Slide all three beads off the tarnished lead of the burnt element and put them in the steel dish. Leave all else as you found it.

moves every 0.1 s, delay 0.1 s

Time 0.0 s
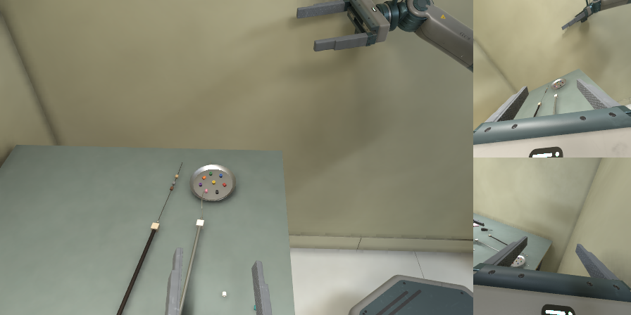C543 R539597466402507483482487597128e675615435 L491641339494507600594534504128e575607282

R502499500 L501499500
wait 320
L500500505498500500460
L497501512495500499460
L492504526491500498460
L488507538486500497460
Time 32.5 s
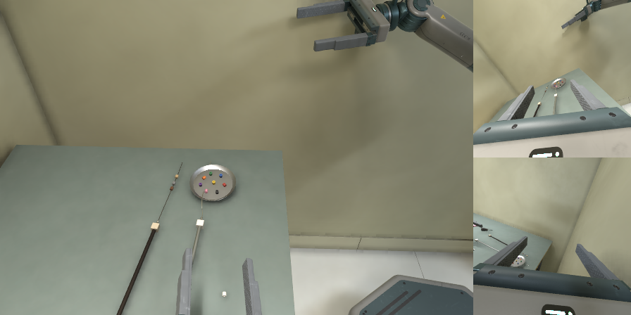C543 R539597466402507483482487597128e675615435 L491641341494509599594533503088e575607282

L484509550482499497460
L481511556479499496470
L480511559478499496500
L479511559477499496500
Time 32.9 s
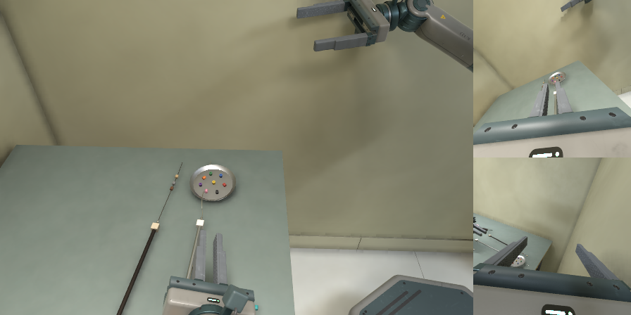C543 R539597466402507483482487597128e675615435 L486645355494527596596529498018e572607284

L479511559477499496500
L479511559476499496500
L480511559476499496500
L480511558476499496500e447492534
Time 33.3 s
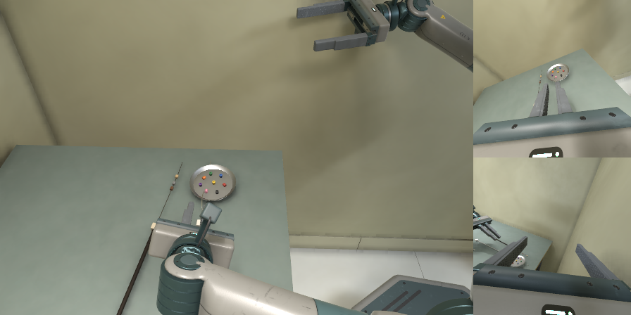C543 R539597466402507483482487597128e675615435 L479649375496551586597523491018e560605287

L480510557477499496500
L480510557477499495500
L480511556477499495500
L480513554477499496500
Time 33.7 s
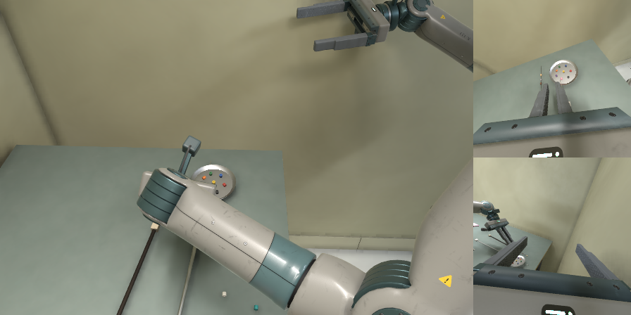C543 R539597466402507483482487597128e675615435 L472653394500571570598514486018e543603300

L481518550478499497500
L483521546481499497500
L485525541484500497500
L487527536487500498500
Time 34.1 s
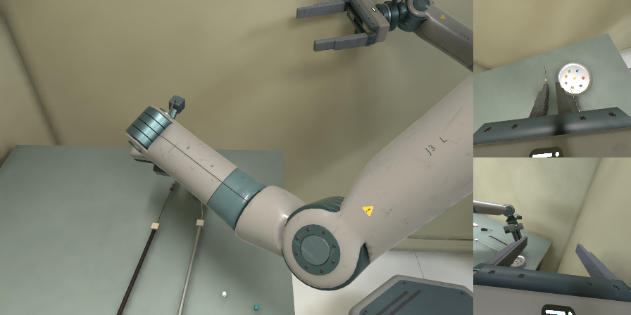C543 R539597466402507483482487597128e675615435 L465660412503586550599505485018e528598322

L491524527490500499500
L495518519493500500500
L498510510496499500500
hold
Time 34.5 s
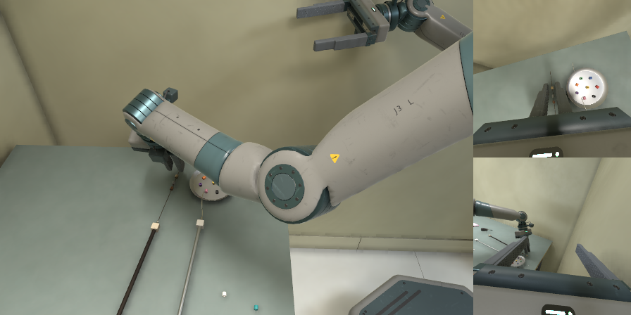C543 R539597467402507483482487597128e675615435 L461669423506592538599500484018e522594343

hold
R501499499
hold
hold
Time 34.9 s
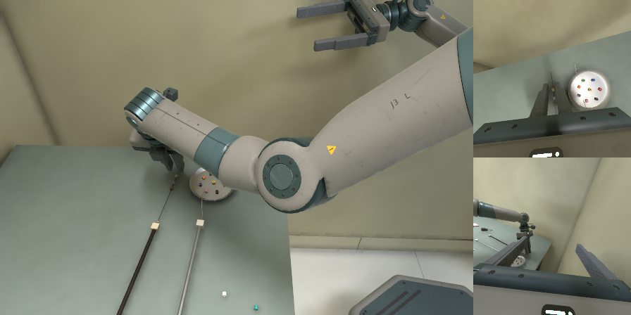C543 R539597466402507483482487597128e676615435 L461669423506593537599500485018e522594344

hold
hold
L502497499
L502496499
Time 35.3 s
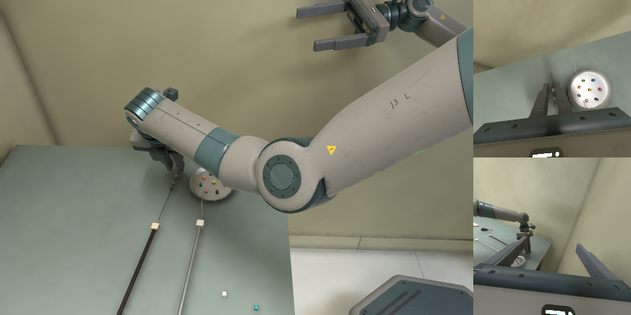C543 R539597466402507483482487597128e675615435 L461669423506593537599500485018e522594344

hold
hold
hold
hold
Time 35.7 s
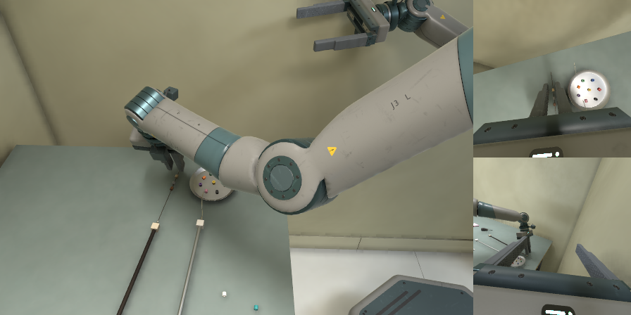C543 R539597466402507483482487597128e675615435 L461669423506593537599500485018e522594344

hold
hold
hold
hold
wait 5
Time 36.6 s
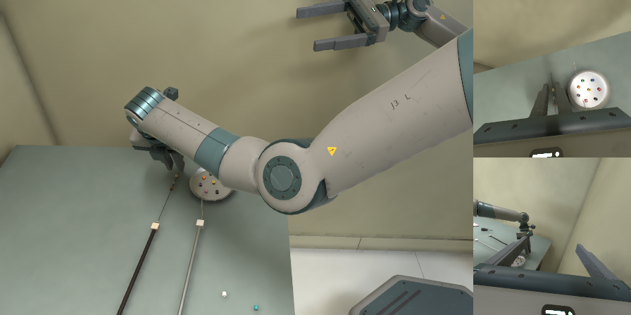C543 R539597466402507483482487597128e675615435 L461669423506593537599500485018e522594344

hold
hold
hold
hold
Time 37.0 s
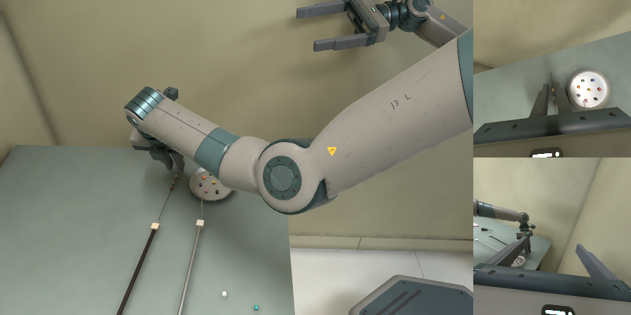C543 R539597466402507483482487597128e675615435 L461669423506593537599500485018e522594344

hold
hold
hold
hold
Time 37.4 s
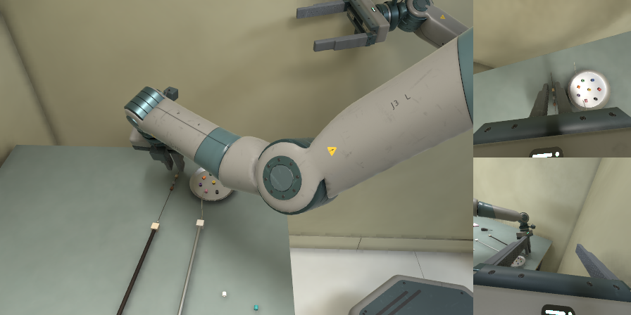C543 R539597466402507483482487597128e675615435 L461669423506593537599500485018e522594344

hold
hold
hold
hold
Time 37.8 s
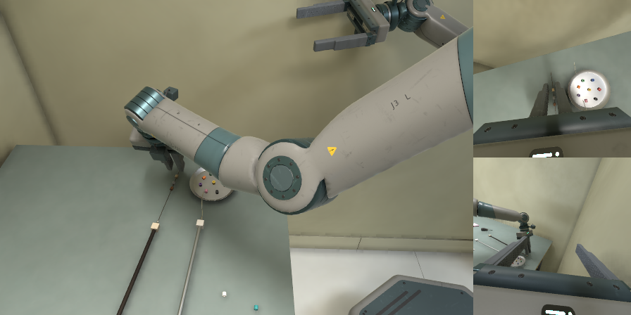C543 R539597466402507483482487597128e675615435 L461669423506593537599500485018e522594344

hold
hold
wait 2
L502504500
L502510500499501500500
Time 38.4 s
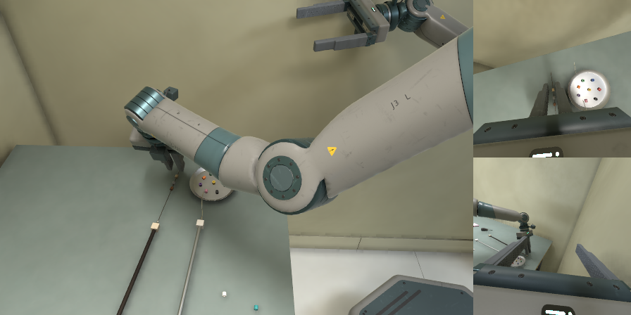C543 R539597466402507483482487597128e675615435 L461669423506593537599500485018e522594344

L502515500
L501515500
L501511500
hold
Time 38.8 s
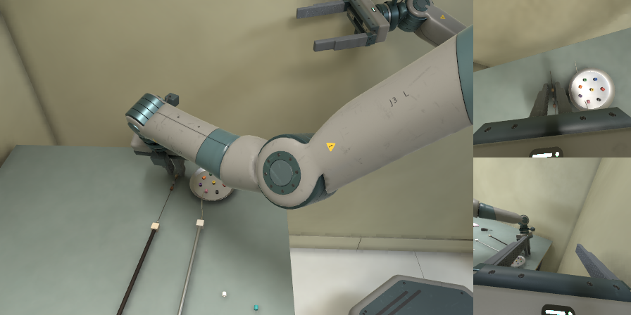C543 R539597466402507483482487597128e675615435 L461674423506593537599500484018e522594346

hold
L502499500500500501497
hold
L501499500500500500500
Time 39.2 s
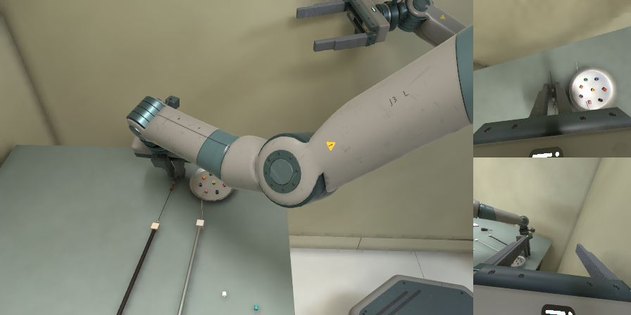C543 R539597466402507483482487597128e675615435 L461675423506593537599500484015e523594346

L501499499500500500497
hold
L501498499500500500497
L501498500
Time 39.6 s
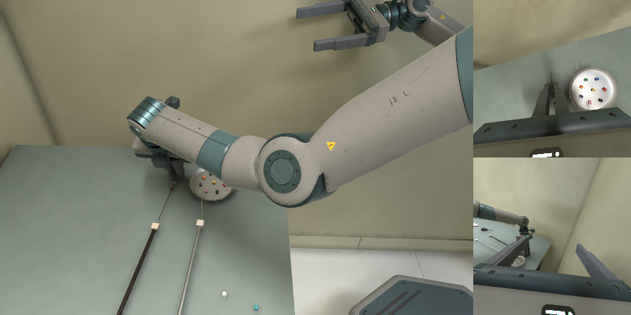C543 R539597466402507483482487597128e675615435 L461675423506593537599500484008e522594347

L501498500500500500497
hold
hold
hold
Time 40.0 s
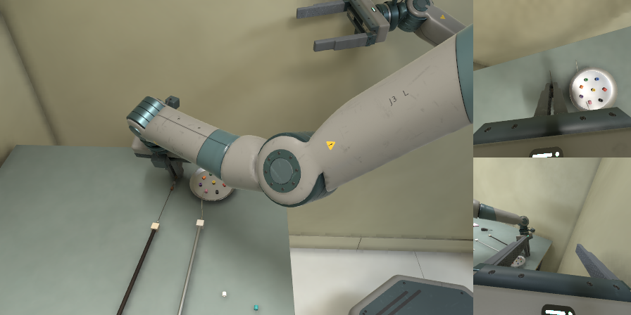C543 R539597466402507483482487597128e675615435 L461675423506593537599500484007e522594347

hold
hold
L502498504
L503497509
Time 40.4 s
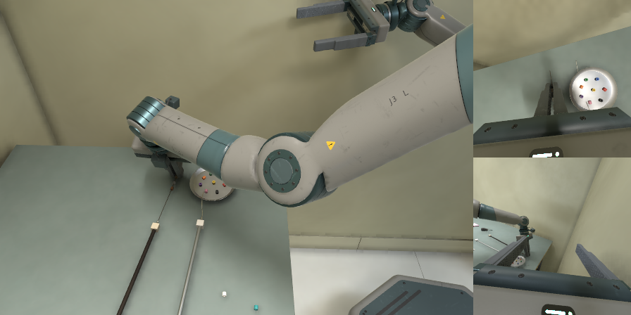C543 R539597466402507483482487597128e675615435 L461675423506593537599500484007e522594347

L504496517
L505496522
L506496526
L506497528
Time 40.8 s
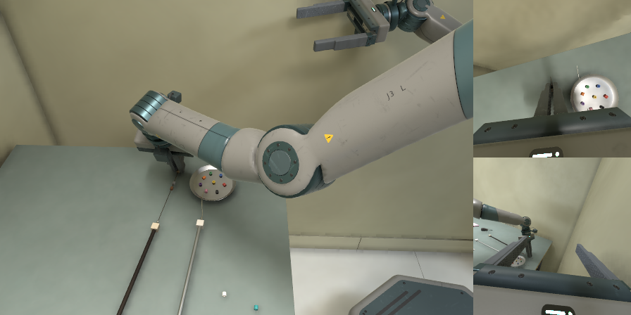C543 R539597466402507483482487597128e675615435 L462675430506593537599500484007e522593352

L506497528
L506495525
L507486521500499500500
L508476513501497501500
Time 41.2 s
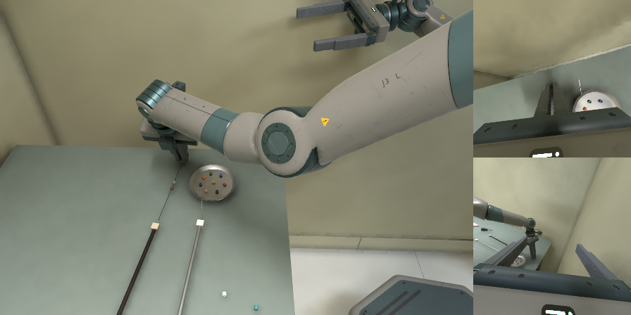C543 R539597466402507483482487597128e675615435 L463674438506593536599500484007e522591358

L513469502502492501500
L522471489503487500500
L532479475504482499500e526532446
L538488466505479499500e534535439
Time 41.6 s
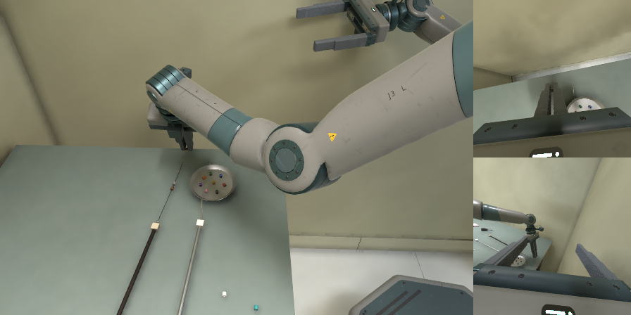C543 R539597466402507482482487597128e675615435 L468665438502592539600501494007e525595354

L542495460505477499500
L542500460506477499500
L540506463505480499500e558532461
L536513467504483500500e564531478
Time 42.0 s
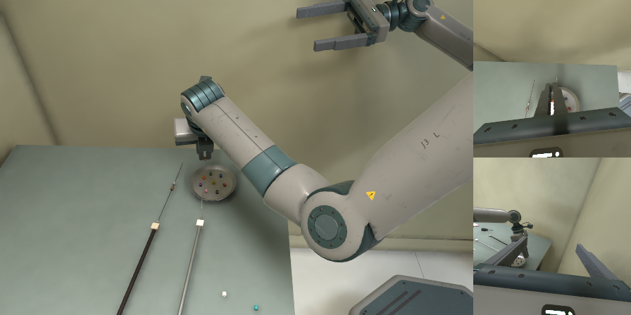C543 R539597466402507482482487597128e675616435 L482664425491590543598499521007e542609330

L528515475503487500500e558526493
L520514482501491500500e544518499
L510509489e524509502
L505504494
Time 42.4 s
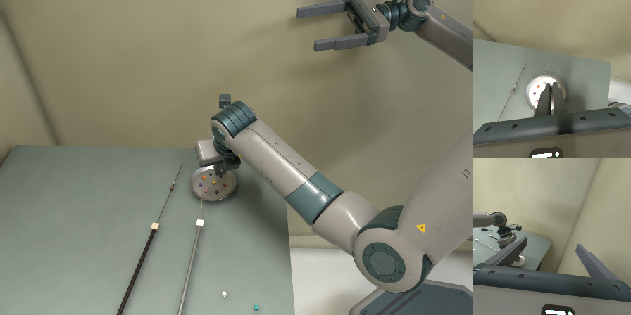C543 R539597466402507483482487597128e675615435 L489668418486588544595499533007e557616328

L502501498
hold
hold
hold
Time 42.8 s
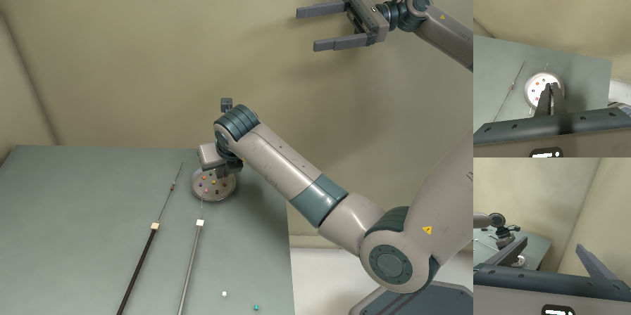C543 R539597466402507483482487597128e675615435 L490669417486589544594498533007e560616328

hold
hold
hold
hold
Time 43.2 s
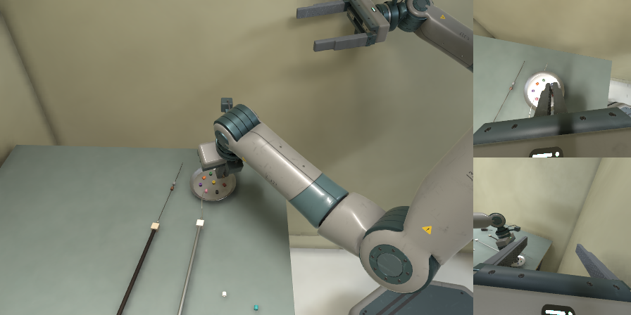C543 R539597466402507483482487597128e675615435 L490669418486589544594499533007e560616328

hold
L501503500501500500500
L502506501501499500500
L502508501
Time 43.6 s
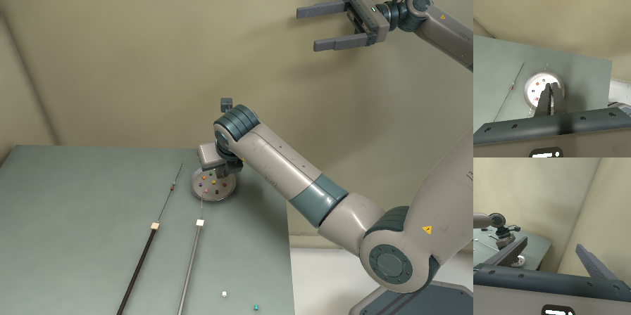C543 R539597466402507483482487597128e675615435 L490670418486588544594498533007e560617328

L502506501
L501504500
L501501500500500500506
hold
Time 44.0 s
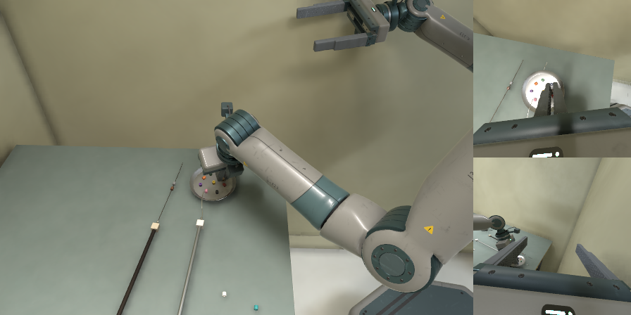C543 R539597466402507483482487597128e675615435 L490672418486588544594498534013e561617329

hold
hold
hold
hold
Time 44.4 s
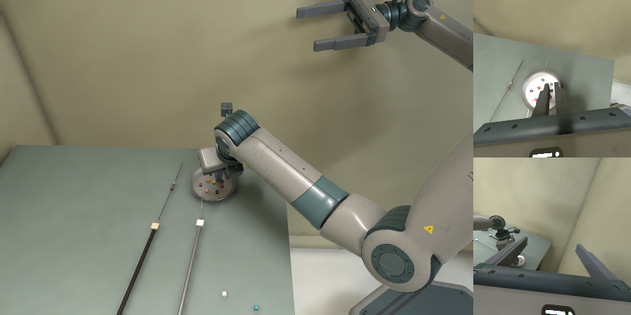C543 R539597466402507483482487597128e675615435 L490672418486588544594498534013e560617329

L501493500
L501486499500500501505e502501505
L497475499500501501500e497500506
L493470499500503500500
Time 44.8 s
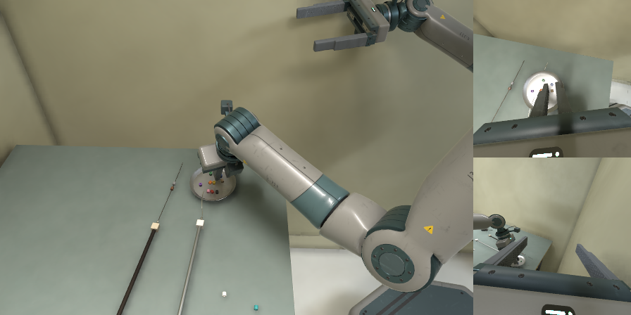C543 R539597466402507483482487597128e675615435 L490670418485588544594498534018e561617329

L483473500498509500500
L473483500497515500500
L465494500496520500500
L460499499495522500500
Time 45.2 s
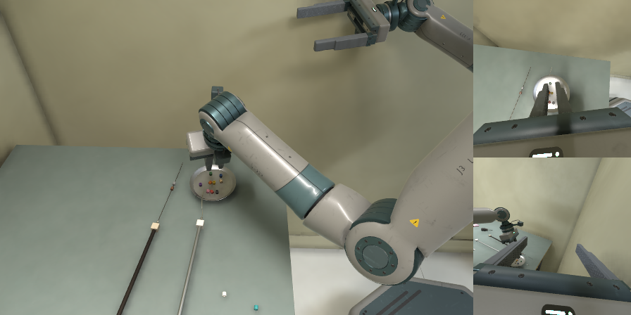C543 R539597466402507483482487597128e675615435 L484662418490589544597499524018e554615330

L460503499495523500500
L460505498495522501500
L462511498496520501500
L464516498497516501500
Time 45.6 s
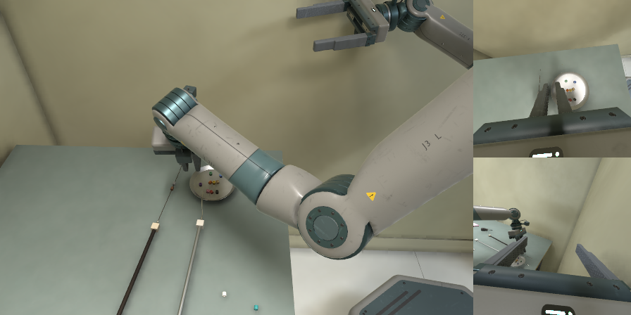C543 R539597466402507483482487597128e675615435 L470664418501592540600500498018e536606335

L471517498498511501500
L480515498498507501500
L490508499499504501500
hold
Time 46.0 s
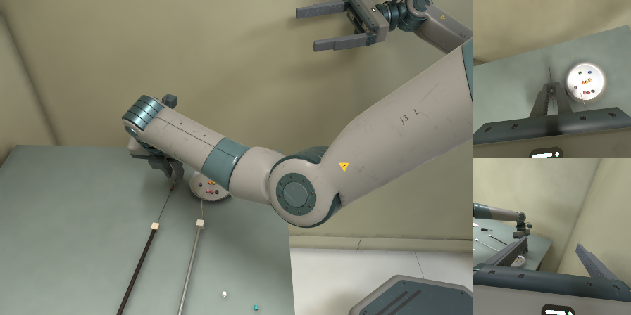C543 R539597466402507483482487597128e675616435 L461670417506593538599500485018e526598342

hold
hold
L501499500
hold
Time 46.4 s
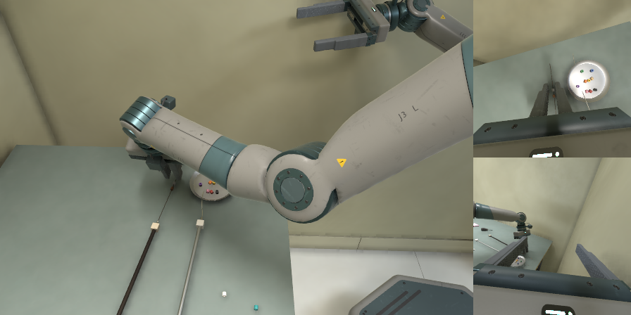C543 R539597466402507483482487597128e675616435 L460671417506593537599500484018e525597343

hold
hold
hold
hold
hold
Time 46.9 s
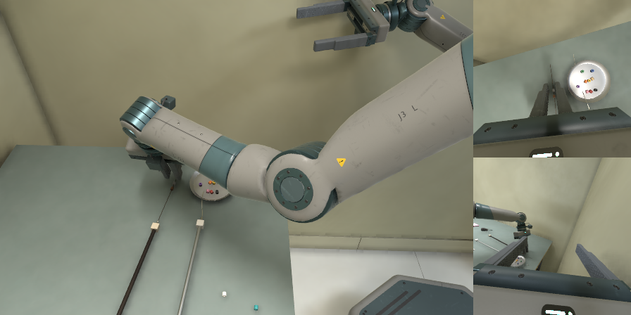C543 R539597466402507483482487597128e675616435 L460671417506593537599500484018e525597343

hold
hold
hold
hold
hold
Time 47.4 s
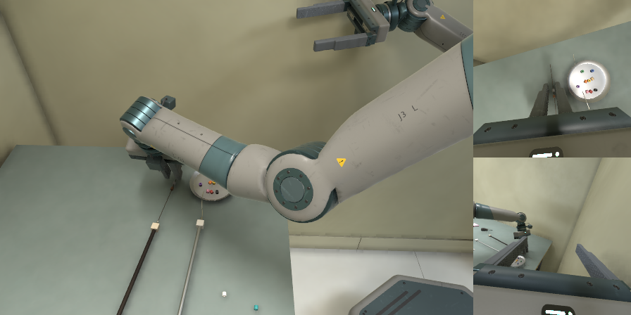C543 R539597466402507483482487597128e675616435 L460671417506593537599500484018e525597343

hold
hold
hold
hold
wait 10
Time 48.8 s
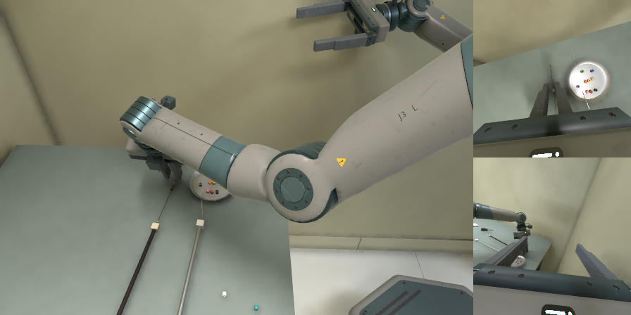C543 R539597466402507483482487597128e675616435 L460671417506593537599500484018e525597343

hold
hold
hold
hold
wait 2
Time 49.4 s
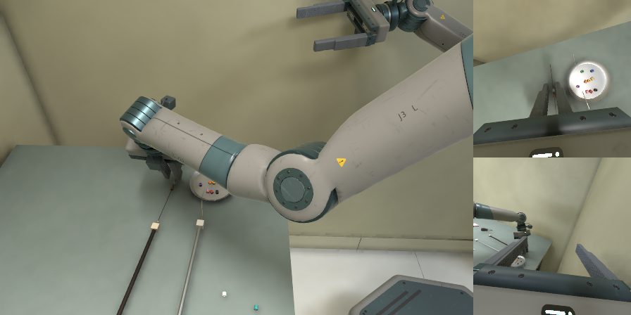C543 R539597466402507483482487597128e675616435 L460671417506593537599500484018e525597343

hold
hold
hold
hold
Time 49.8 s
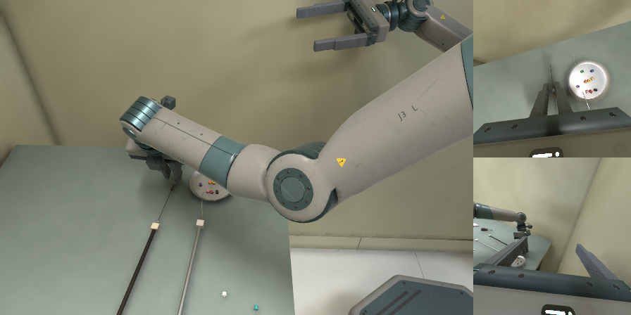C543 R539597466402507483482487597128e675616435 L460671417506593537599500484018e525597343

hold
hold
hold
hold
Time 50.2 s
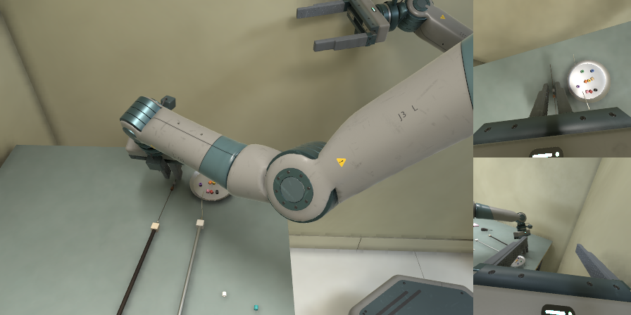C543 R539597466402507483482487597128e675616435 L460671417506593537599500484018e525597343

hold
hold
hold
hold
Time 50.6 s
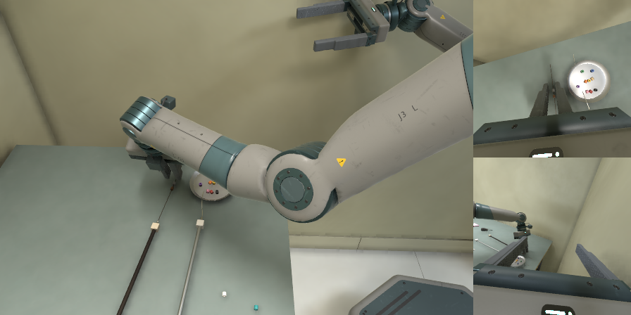C543 R539597466402507483482487597128e675616435 L460671417506593537599500484018e525597343

hold
hold
hold
hold
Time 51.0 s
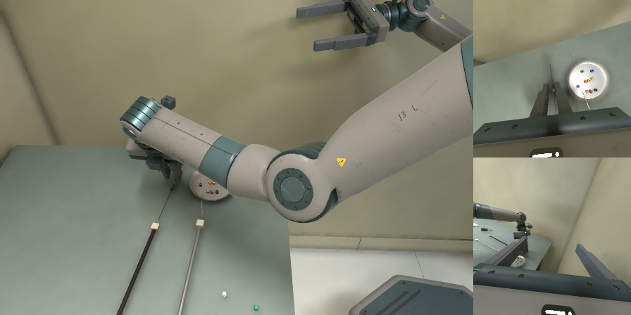C543 R539597466402507483482487597128e675616435 L460671417506593537599500484018e525597343

hold
hold
hold
hold
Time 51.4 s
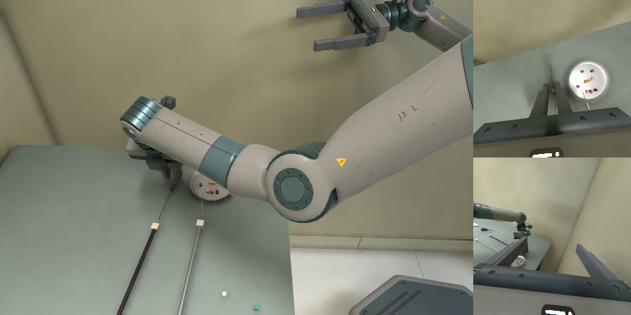C543 R539597466402507483482487597128e675616435 L460671417506593537599500484018e525597343

hold
hold
hold
hold
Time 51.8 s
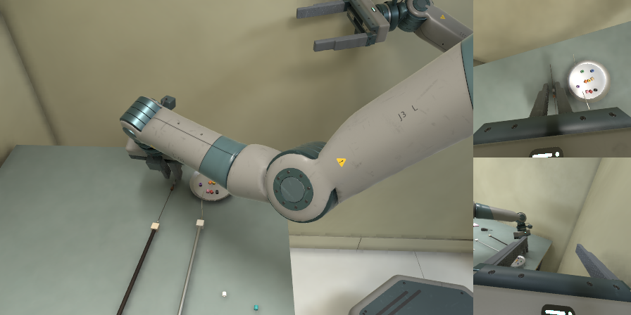C543 R539597466402507483482487597128e675616435 L460671417506593537599500484018e525597343

hold
hold
hold
hold
